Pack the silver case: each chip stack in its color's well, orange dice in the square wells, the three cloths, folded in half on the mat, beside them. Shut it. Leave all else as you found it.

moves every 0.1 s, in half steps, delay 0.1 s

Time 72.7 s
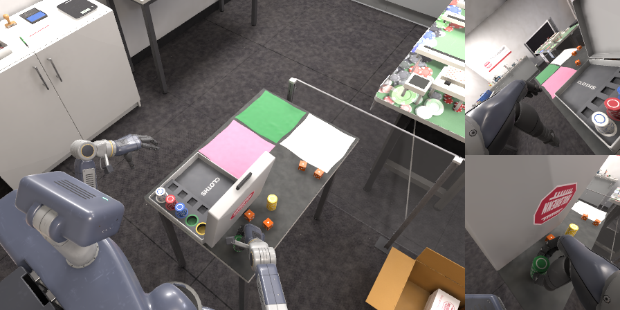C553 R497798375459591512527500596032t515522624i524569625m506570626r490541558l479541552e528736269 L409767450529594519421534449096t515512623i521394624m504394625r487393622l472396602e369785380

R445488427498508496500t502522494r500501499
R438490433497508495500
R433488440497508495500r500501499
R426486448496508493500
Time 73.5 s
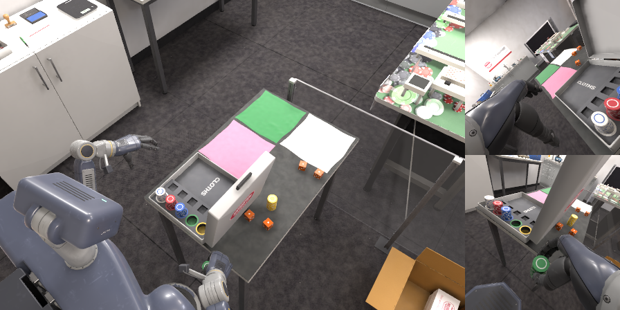C553 R469793352468593515543500590032t515522624i524569625m506570626r490542556l478542551e505754248 L409767449529594519421534449096t515512623i521394624m504394625r487393622l472396602e369786380

R432490555500520500500e470606630
R432492555500520500500e460590636
R430490556503520501500e433578624
R430490556503520501500e388572596
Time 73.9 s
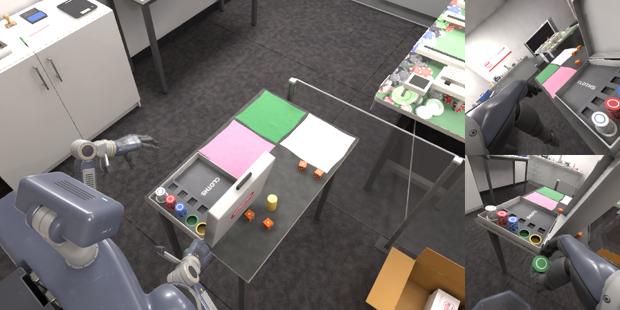C553 R454790364470593521557500582032t515522624i524569625m506570626r490542556l478542551e499775275 L409767450529594519421534449096t515512623i521394624m504394625r487393622l472396602e369786380

R438492554501518502500e352558558
R451492552501516502500
R464492552501516502500
R491494561504514503500
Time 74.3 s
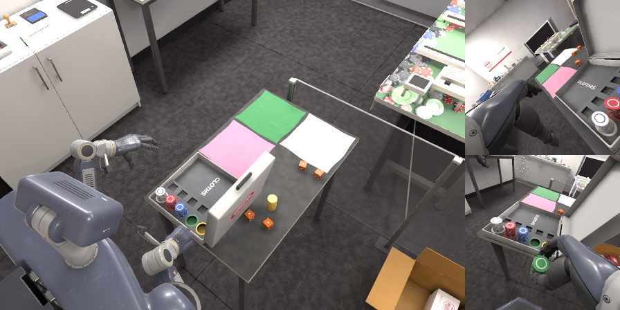C553 R441789377473593525568500573032t515523624i524569625m506570626r490542556l478542551e468788289 L409767450529594519421534449096t515512623i521394624m504394625r487393622l472396602e369786380

R519494571506514504500
R543494575506512504500t503522494i498489497r500501500
R554498571507510501500
R553508558507506501500
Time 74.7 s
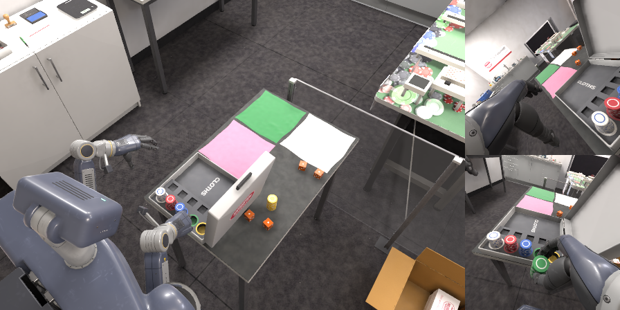C553 R443788392473592529575502566032t515522624i524569625m506570626r490542556l478542551e437785294 L409767450529594519421534449096t515512623i521394624m504394625r487393622l472396602e369786380

R543518545505504502500e495496530
R532520531
R522518520
R514510509
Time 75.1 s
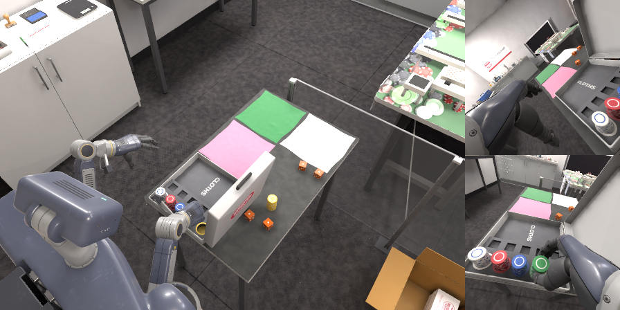C553 R451792403473591532578501563032t516522624i524569625m506570626r490543556l478542551e432783301 L409767450529594519421534449096t515512623i521394624m504394625r487393622l472396602e369786380

hold
hold
hold
R501498497502500499500
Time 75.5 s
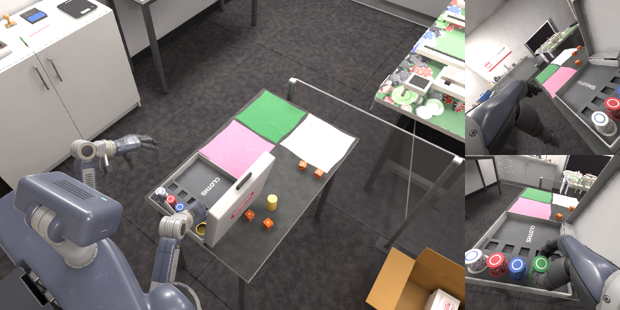C553 R453794404473591532578501563032t516522624i524569625m506570626r490543556l478542551e433783301 L409767450529594519421534449096t515512623i521394624m504394625r487393622l472396602e369786380

hold
hold
R501500497499500498500
R501504497
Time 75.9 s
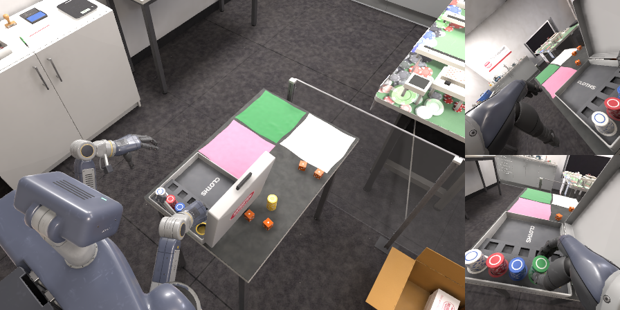C553 R453794404473591533578500563032t516522624i524569625m506570626r490543556l478542551e433783301 L409767450529594519421534449096t515512623i521394624m504394625r487393622l472396602e369786380

R501506497499500498500
R500508496
R500508496
R499506498t501522494
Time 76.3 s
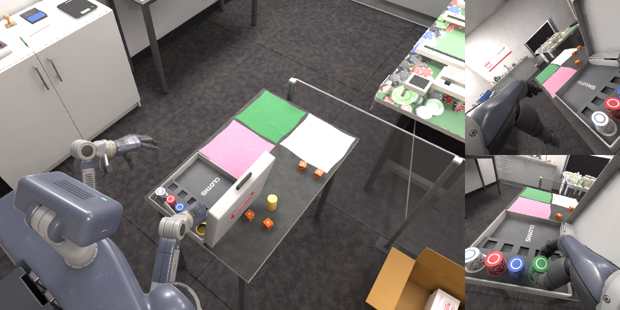C553 R453796404475591532578499563032t516522624i524569625m506570626r490543556l478542551e434783300 L409767450529594519421534449096t515512623i521394624m504394625r487393622l472396602e369786380

R499504498
R501504497
hold
hold
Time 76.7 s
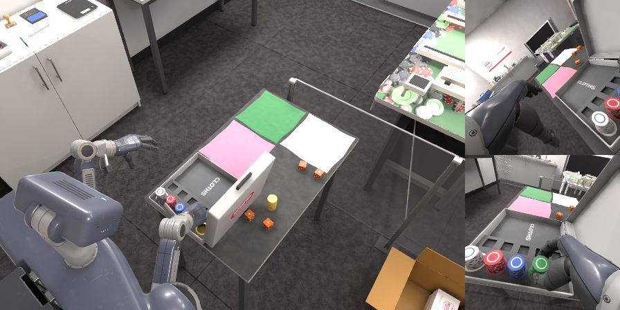C553 R453798404475591532578499563032t515522624i524569625m506570626r490543556l478542551e435784300 L409767450529594519421534449096t515512623i521394624m504394625r487393622l472396602e369786380

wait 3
R500498496
hold
hold
R501502497
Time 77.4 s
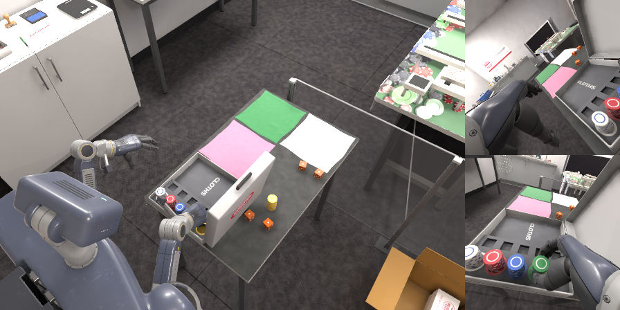C553 R453798404475591532578499563032t515522624i524569625m506570626r490543556l478542551e435784299 L409767450529594519421534449096t515512623i521394624m504394625r487393622l472396602e369786380

R501508497
R501510497
R501510497
R501508497
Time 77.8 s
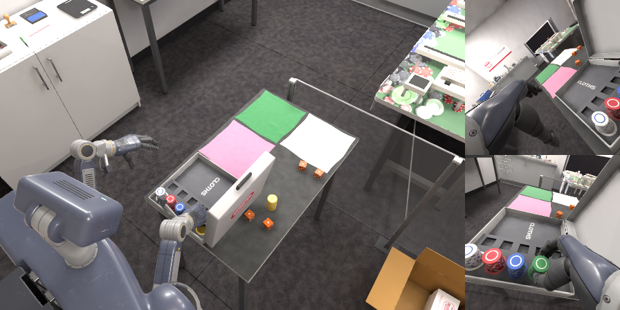C553 R453799404475591532578499563032t515522624i524569625m506570626r490543556l478542551e436784299 L409767450529594519421534449096t515512623i521394624m504394625r487393622l472396602e369786380

R500506496
hold
hold
hold
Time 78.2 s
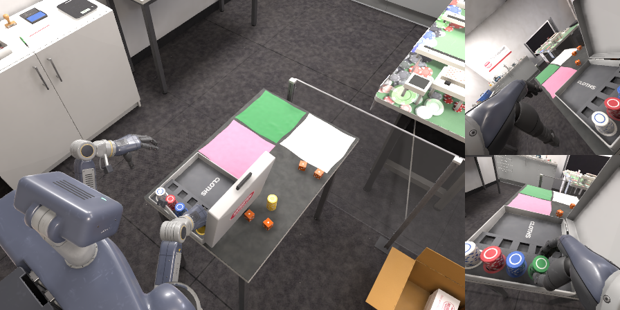C553 R453801404475591532578499563032t515522624i524569625m506570626r490543556l478542551e437785298 L409767450529594519421534449096t515512623i521394624m504394625r487393622l472396602e369786380

R499498498t501511498i499495499m500494498
Rt500501500i500499500m500499500
R501498497t500499500i500502500m500501500
Rt500498500i500503500m500503500
Rt500497500i500504500m500504500
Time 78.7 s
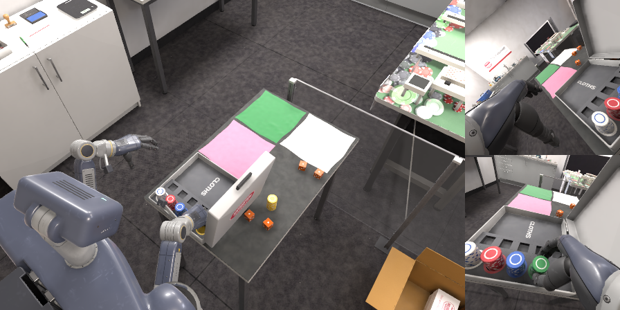C553 R453801404475591532578499563035t515521625i524570626m506571626r490543556l478542551e437785298 L409767450529594519421534449096t515512623i521394624m504394625r487393622l472396602e369786380

Rt500493500i500508500m500509500r500499502l500499501
Rt500493500i500508500r500498504l500499503
Rt500495500m500505499r500499503l500499503
Rt500499500r500499506l501499506
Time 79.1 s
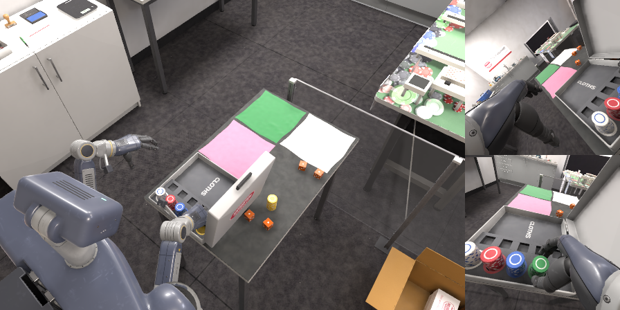C553 R453801404475591532578499563049t515515625i524578626m506579626r490542558l478541552e437785298 L409767450529594519421534449096t515512623i521394624m504394625r487393622l472396602e369786380

hold
Rr500499505l501499504
Rr500500502l500500502
Rr500500502l500499501
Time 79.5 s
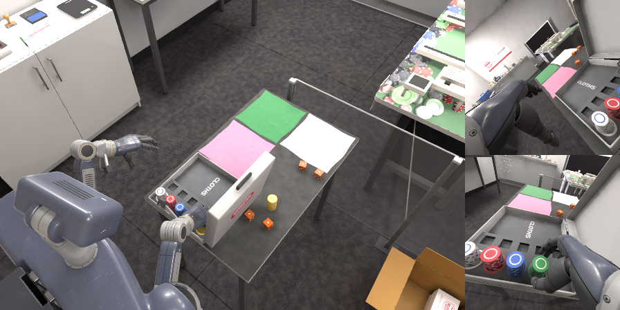C553 R454801404475591532578499563052t515513625i524580625m506580625r490541564l479540558e437785298 L409767450529594519421534449096t515512623i521394624m504394625r487393622l472396602e369786380

Rr500500501
hold
R501488497
R501468497
R491454482496498497500t500499500i500501500m500501500e486494512
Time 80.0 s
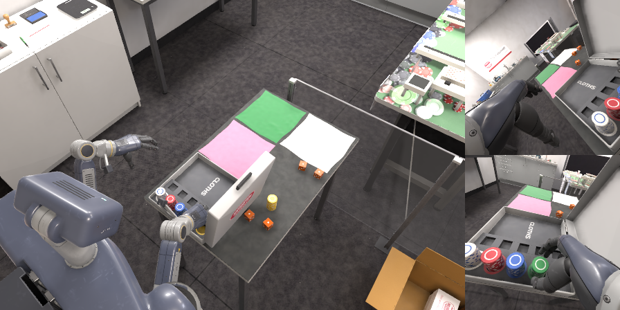C553 R454799404475591532578499563052t515513625i524580625m506580625r490540566l479539559e436784298 L409767450529594519421534449096t515512623i521394624m504394625r487393622l472396602e369786380

R474450459492492493500
R462460439491488491500t500498500i500502500m500502500
R451478426488486490500
R452490419486484487500t500498500i500502500m500502500e540514464
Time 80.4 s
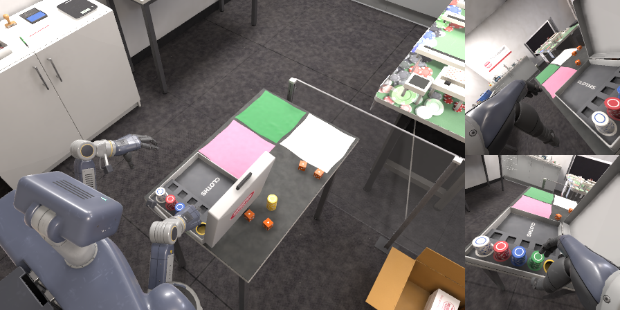C553 R447790394478594526574499568054t515512625i524581625m506582625r490540566l479539559e435784297 L409767450529594519421534449096t515512623i521394624m504394625r487393622l472396602e369786380

R461494415486480487500e561518466
R485498418488480490500e583518473
R515500429490480494500t500499500i500501500e615514483
R534498440494478496500
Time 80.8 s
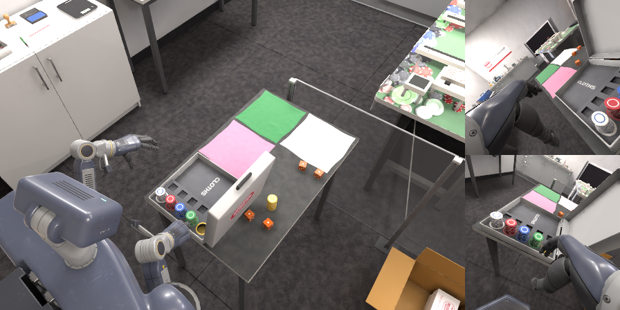C553 R442789376483597515563499577057t515511625i524583625m506583625r490540566l479539559e449788290 L409767450529594519421534449096t515512623i521394624m504394625r487393622l472396602e368786380

R548496444496478497500e672484493
R558498446498478496500e661464471
R562502441498478496500e647442440
R566502437496476497500e635416413
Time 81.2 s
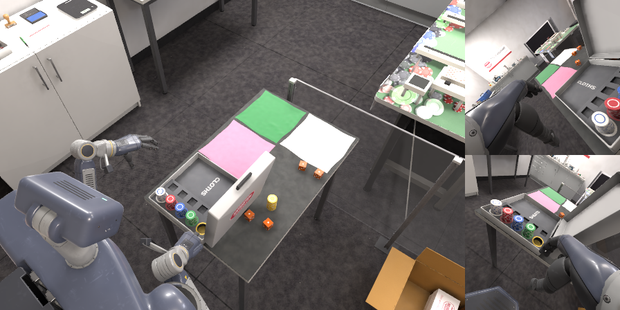C553 R453789365485598511550498587058t515510625i524583625m506583625r490540566l479539559e485784287 L409767450529594519421534449096t515512623i521394624m504394625r487393622l472396602e368786380

R569500433496476497500e614388385
R571500432496476497500e581368364
R572502438496474497500e540360358
R576500447499474498500e516348377
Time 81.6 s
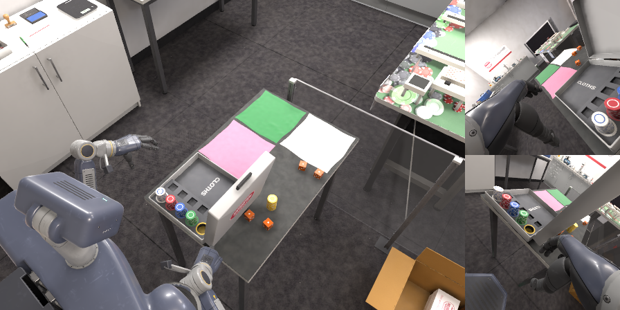C553 R469789350485599505532500595058t515510625i524583625m506583625r490540566l479539559e510761262 L409767450529594519421534449096t515512623i521394624m504394625r487393622l472396602e369786380

R578500473501476497500
R579500513501480497500
R576498547501484497500
R569498564504488498500
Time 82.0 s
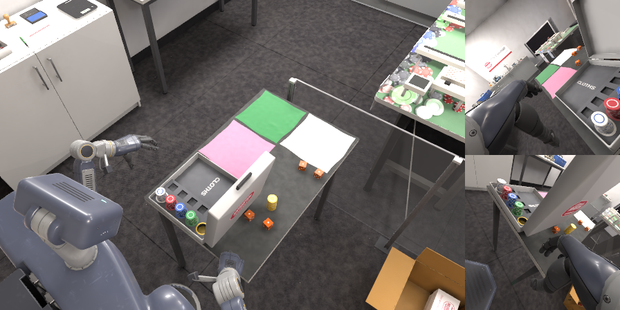C553 R487789348487599503515499599058t515510625i524583625m506583625r490540566l479539559e516732247 L409767449529594519421534449096t515512623i521394624m504394625r487393622l472396602e368786380

R563500569504490498500
R561498570504490498500e543474566
R560498568504490498500e536474562
R560500568504492498500e530480563
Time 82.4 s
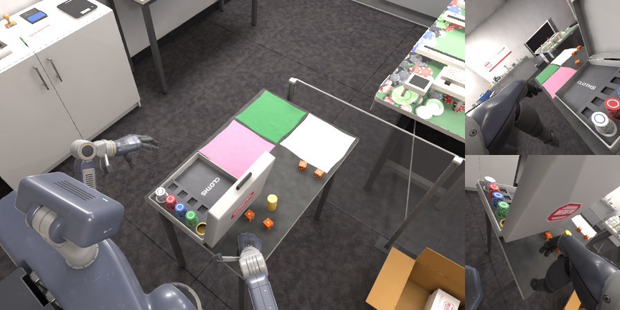C553 R501789364488599504507497600058t515510625i524583625m506583625r490540566l479539559e527724261 L409767450529594519421534449096t515512623i521394624m504394625r487393622l472396602e368786380

R561500570505492497500
R561498570504490495500
R560500568503490496500
R558500569504490498500
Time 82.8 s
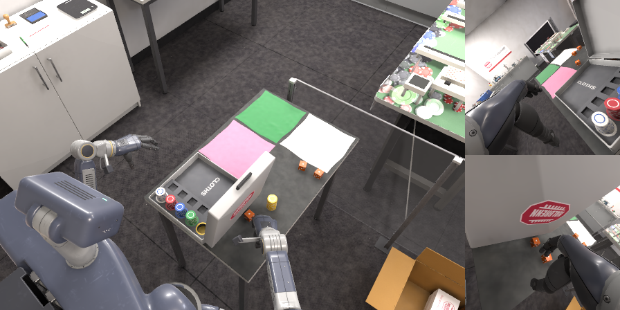C553 R515789380490599505499495600058t515510625i524583625m506583625r490540566l479539559e533722275 L409767450529594519421534449096t515512623i521394624m504394625r487393622l472396602e369786380

R554500574504492498500e508522568
R547502579504494498500e505518576
R542504582504494498500e499524581
R537506585e494522584
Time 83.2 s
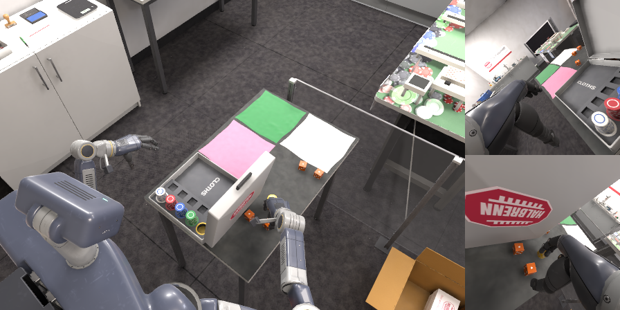C553 R527789398490599507493493599058t515510625i524583625m506583625r490540566l479539559e535727290 L409767450529594519421534449096t515512623i521394624m504394625r487393622l472396602e368786380

R530508579502498499500e489518584
R522508570504498498500e487514574
R515512555e485514562
R505516536501500497500
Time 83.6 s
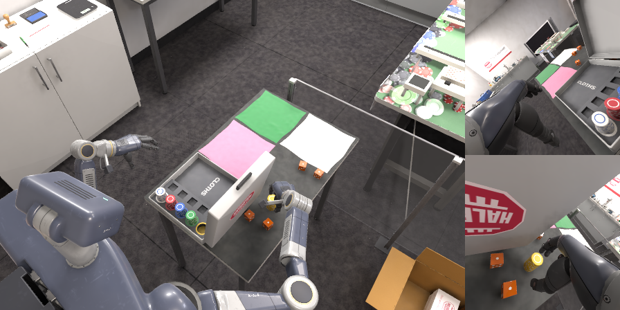C553 R533792415490599507491492599058t515510625i524583625m506583625r490540566l479539559e532731308 L409767450529594519421534449096t515512623i521394624m504394625r487393622l472396602e369786380

R497514520
R496506506
hold
hold
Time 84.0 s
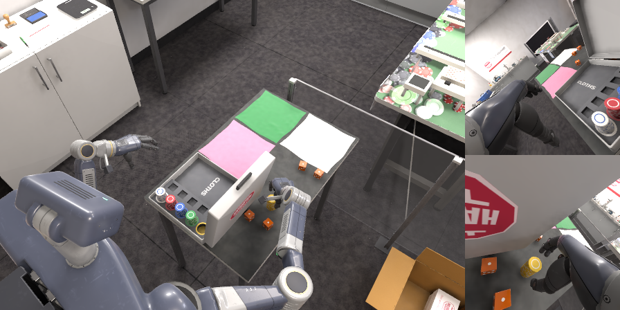C553 R533794420490599507490492599058t515510625i524583625m506583625r490540566l479539559e530733315 L409767450529594519421534449096t515512623i521394624m504394625r487393622l472396602e369786380

R494510505t500501500i500499500m500499500
R490522512
R491528509
R496528500
